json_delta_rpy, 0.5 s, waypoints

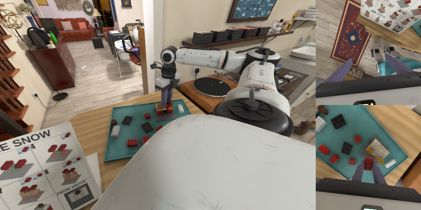R 314 -524 126, 0 0 -100, -24 -97 0, 30. L 269 259 382, 0 0 -100, 0 -100 0, 128. Base. Head -60 40. Camera 112 -73 532, 38 -66 -65, -87 -50 0

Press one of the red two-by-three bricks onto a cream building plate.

{"right": {"position": {"x": 66.7, "y": -35.9, "z": 6.4}, "rotation": {"roll": -0.1, "pitch": -0.2, "yaw": -34.1}, "grip": 0.15}, "left": {"position": {"x": 0.0, "y": 0.1, "z": -0.3}}, "base": {"forward": -0.2, "left": 0.0, "turn_left": 0.0}, "head": {"pan": 0.1, "tilt": 0.0}}
